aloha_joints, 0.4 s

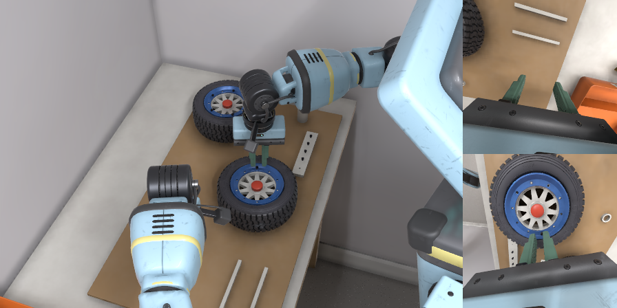R joints 99 13 -89 66 -95 87 105, 565 -64 110, 0 1 -100, 78 63 1, 14. L joints 101 43 -87 92 -92 91 -111, 515 245 148, 0 0 -100, -33 94 1, 57. Torso joints 487. Base. Camera 43 627 1078, 45 -51 -74, -78 -63 -4
[1.770, 0.751, -1.525, 1.611, -1.613, 1.585, -1.946, 0.52, 1.724, 0.220, -1.553, 1.156, -1.660, 1.519, 1.827, 0.13, 0.487, 0.000, 0.000, 0.000]

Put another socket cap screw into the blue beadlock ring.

[1.771, 0.752, -1.525, 1.612, -1.613, 1.586, -1.945, 0.52, 1.757, 0.418, -1.574, 1.384, -1.630, 1.519, 1.514, 0.13, 0.487, 0.000, 0.000, 0.000]
